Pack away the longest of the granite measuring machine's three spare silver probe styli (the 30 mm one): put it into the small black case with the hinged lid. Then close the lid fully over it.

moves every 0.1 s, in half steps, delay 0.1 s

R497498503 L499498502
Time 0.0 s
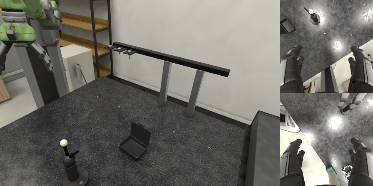C533 R351554377516599496551489415126t518426647i518574647m482574647r482426647e307520444 L404565384496599489407493465126t518574647i518426647m482426647r482574647e387527462

R497500503 L499500502
R497506503e501508496 L497506505e501508496
R499514502e501516496 L497514505e501516496
R499522504e501522496 L497522503e501524496
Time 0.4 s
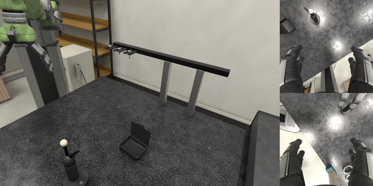C533 R351556377516599496551489415126t518426647i518574647m482574647r482426647e307522444 L404567384496599490407493465126t518574647i518426647m482426647r482574647e387529462

R499528504e501530496 L499528502e501530496
R497536503e501538496 L499536502e501536496
R497540503e501542496 L499540502e501540496
R497548503e501548496 L497546503e501546496
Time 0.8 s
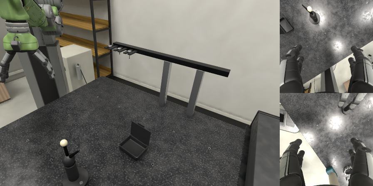C533 R351564377516599496551489415126t518426647i518574647m482574647r482426647e307530444 L404575384496599490407493465126t518574647i518426647m482426647r482574647e387537462

R497552503e501550496 L497550503e501550496
R497550503e501550496 L499550502e501550496
R499542502e501544496 L499544502e501544496
R499538502e501540496 L499538502e501540496
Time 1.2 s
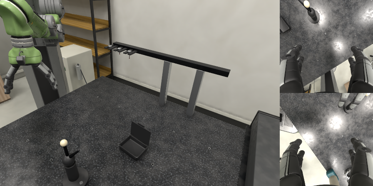C533 R351575377516599496551489414126t518426647i518574647m482574647r482426647e307541444 L404586384496599490407493465126t518574647i518426647m482426647r482574647e387548462

R497538505e501540498 L497536505e501540496
R497542505e501542498 L497538505e501542496
R499538502e501538496 L499536502e501538496
R499534502e501536496 L499536502e501536496
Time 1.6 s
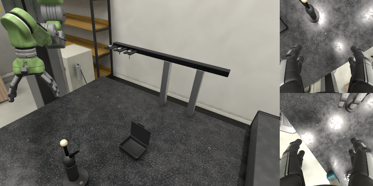C533 R351584377516599496551489415126t518426647i518574647m482574647r482426647e307550444 L403595384496599490407493465126t518574647i518426647m482426647r482574647e387557462

R497534503e501536496 L499536502e501536496
R497534503e501536496 L499534502e501536496
R497532503e501534496 L499532502e501534496
R499532502e501532496 L497530503e501532496
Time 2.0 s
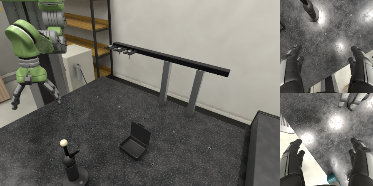C533 R351592377516599496551489415126t518426647i518574647m482574647r482426647e307558444 L404603384496599490407493465126t518574647i518426647m482426647r482574647e387565462

R499530502e501532496 L497528503e501532496
R499532502e501534496 L499532502e501534496
R497532503e501534496 L499532502e501534496
R497534503e500534498 L499532502e501534498
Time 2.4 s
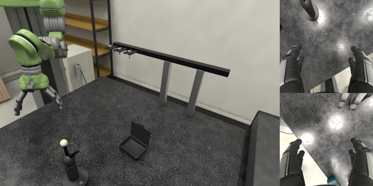C533 R351599377516599496551489415126t518426647i518574647m482574647r482426647e307565444 L404610384496599490407493465126t518574647i518426647m482426647r482574647e387572462

R497532503e501532498 L499530502e501532498
R499530502e501532496 L499530502e501530498
R499526502e501530496 L499528502e501530498
R499528502e501530498 L497528503e501530496
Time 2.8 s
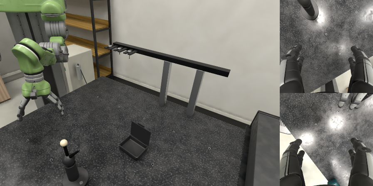C533 R351606377516599496551489415126t518426647i518574647m482574647r482426647e307572444 L404617384496599490407493465126t518574647i518426647m482426647r482574647e387579462

R497528503e501528498 L497528503e501530496
R497528503e501528498 L499526502e501530496
R499530502e501532498 L499528504e501530498
R499528502e501530496 L499528504e501530496
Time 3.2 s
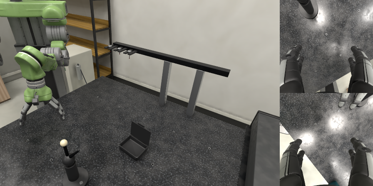C533 R351613377516599496551489415126t518426647i518574647m482574647r482426647e307579444 L403624384496599489407493465126t518574647i518426647m482426647r482574647e387586462

R499528502e501530498 L499530502e501530496
R497528503e501530498 L499528502e501528496
R497526503e501528496 L499526502e501526496
R499526502e501526498 L499526502e501528496
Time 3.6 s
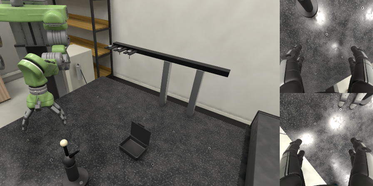C533 R351619377516599496551489415126t518426647i518574647m482574647r482426647e307585444 L404630384496599490407493465126t518574647i518426647m482426647r482574647e387592462

R499524502e501526498 L499524502e501528496
R499524502e501528496 L499524502e501526496
R499524502e501528496 L499524502e501526496
R497528503e501530498 L499526502e501528496
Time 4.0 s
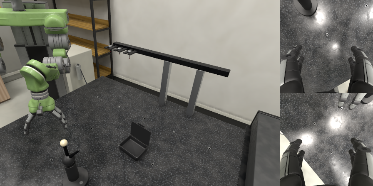C533 R351625377516599496551489415126t518426647i518574647m482574647r482426647e307591443 L404636384496599490407493465126t518574647i518426647m482426647r482574647e387598462

R497528503e501528498 L499526502e501528496
R499526502e501526496 L499526502e501526496
R499524502e501526496 L499526502e501526496
R499524502e501526498 L499524502e501526496
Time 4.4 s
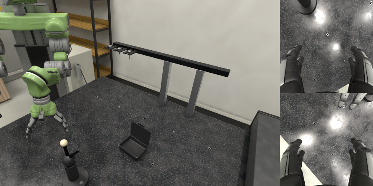C533 R351631377516599496551489415126t518426647i518574647m482574647r482426647e307597443 L404642384496599490407493465126t518574647i518426647m482426647r482574647e387604462

R499524502e501526498 L497522503e501526496
R499522502e501524496 L497520503e501522496
R497516503e501518496 L499516502e501518496
Re501510496 Le501510496
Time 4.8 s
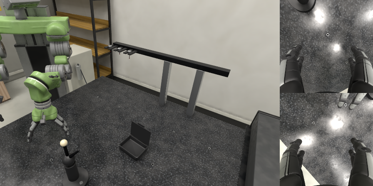C533 R351636377516599496551489415126t518426647i518574647m482574647r482426647e307602443 L403647384496599490407493465126t518574647i518426647m482426647r482574647e387609462

Re501504496 L499500502e501504496
Le501500498
L499500502
hold
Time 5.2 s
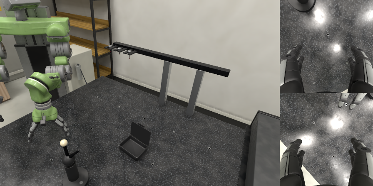C533 R351636377516599496551489415126t518426647i518574647m482574647r482426647e307603443 L403647384496599490407493465126t518574647i518426647m482426647r482574647e387610462

hold
R499500502 L516490504494494493500t500494500i500506500m500506500r500494500
L536478503490488484500t500489500i500511500m500511500r500489500
L555466505485482475500t500488500i500512500m500512500r500488500
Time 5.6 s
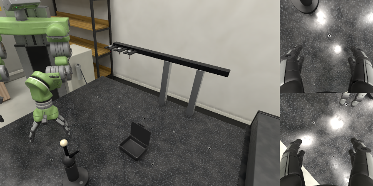C533 R351636377516599496551489415126t518426647i518574647m482574647r482426647e307603443 L408645384502599486408497461121t518568647i518432647m482432647r482568647e387611463

L572456507480476468500t500491500i500511500m500511500r500489500
L582452508477472465500t500493500i500511500m500511500r500489500
L585448510474470463500t500495500i500511500m500511500r500489500
L583444510472472462500t500495500i500511500m500511500r500489500
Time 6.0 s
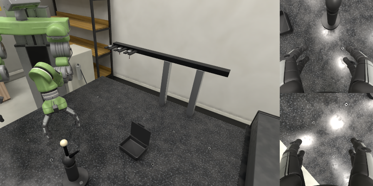C533 R351636377516599496551489415126t518426647i518574647m482574647r482426647e307603443 L426635385531591473419510443096t518557647i518445647m482445647r482555647e388616467

L581438511470472462500t500494500i500511500m500511500r500489500
L578436514468472463500t500493500i500511500m500511500r500489500
L576434516468472463500t500492500i500511500m500511500r500489500
L573432519468474465500t500491500i500512500m500512500r500488500
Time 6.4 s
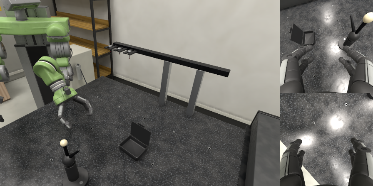C533 R351636377516599496551489415126t518426647i518574647m482574647r482426647e307603443 L445620387560571463437514424076t518550647i518458647m482458647r482542647e388622470

L571430521467476465500t500491500i500512500m500512500r500488500
L567430522466478463500t500491500i500512500m500512500r500488500
L565428523466478463500t500491500i500505500m500505500r500495500
L563424528466480463500t500488500i500505500m500505500r500495500
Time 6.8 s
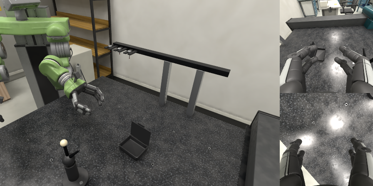C533 R351636377516599496551489415126t518426647i518574647m482574647r482426647e307603443 L461604392582542461455508411052t518539647i518471647m482471647r482529647e390628471

L559424531466484461500t500488500
L555422532465486459500t500492498i500514496m500514496r500486496
L552420534467486459500t500498500i500501500m500501500r500499500
L546418536469490458500t500499500
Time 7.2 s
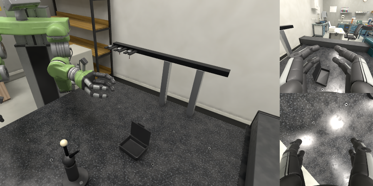C533 R351636377516599496551489415126t518426647i518574647m482574647r482426647e307603443 L474586399594506465466495406033t518528646i518479645m482479645r482521645e393634473

L543416539468494456500
L537416542470500454500
L532416546475504451500i500499500m500499500r500501500
L525414551479508448500
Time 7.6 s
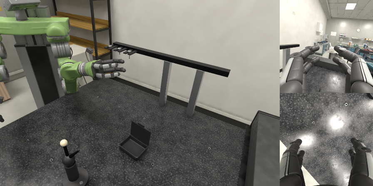C533 R351636377516599496551489415126t518426647i518574647m482574647r482426647e307603443 L483566408589468469464487408038t518527647i518473647m482473647r482527647e399639476

L519414553483514447500
L510418557495524446500
L502426557505528447500
L497450546509522463500
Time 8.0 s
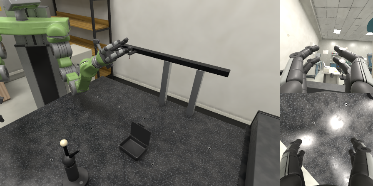C533 R351636377516599496551489415126t518426647i518574647m482574647r482426647e307603443 L485547419564435459446500416038t518527647i518473647m482473647r482527647e407641487

L496472534509514479500
L496480526511510487500
L493484522512510489500
L492490516508508492500e478450534
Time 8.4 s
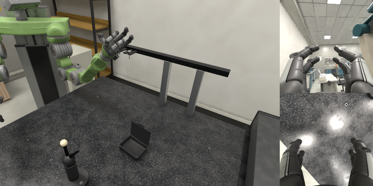C533 R351636377516599497551489415126t518426647i518574647m482574647r482426647e307603443 L484543425552432449440513421038t518527647i518473647m482473647r482527647e402627500

L494494510e498490509
Le502502500
hold
hold
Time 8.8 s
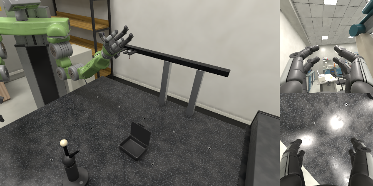C533 R351636377516599496551489415126t518426647i518574647m482574647r482426647e307603443 L484543426550432447439515423038t518527647i518473647m482473647r482527647e402625502

hold
hold
hold
L495496503
L493494504
